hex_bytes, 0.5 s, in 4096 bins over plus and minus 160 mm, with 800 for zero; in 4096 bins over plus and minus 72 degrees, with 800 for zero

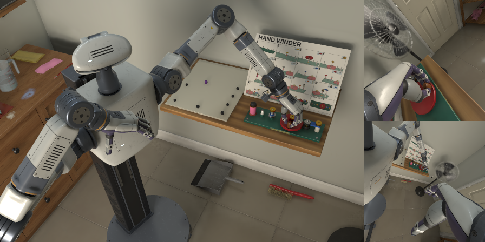R -219 728 678, -1 100 0, 83 0 56, 96, tips 15 -12 123, 21 106 124, 4 106 125, -13 107 122, -28 104 102. L 366 1131 1100, 0 100 0, -79 0 61, 11, tips 15 -32 124, 24 -57 125, 6 -58 125, -10 -40 60, -21 -39 54. Base. Camera 1186, -6 70 71, 100 9 0

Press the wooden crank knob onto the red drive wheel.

8008008008008008000008008008008008008008008008008008008008008008008057FD892800800800FFF8296D57637E88997BD7F488C7B07F67EC7EA7F87E57EC800800800
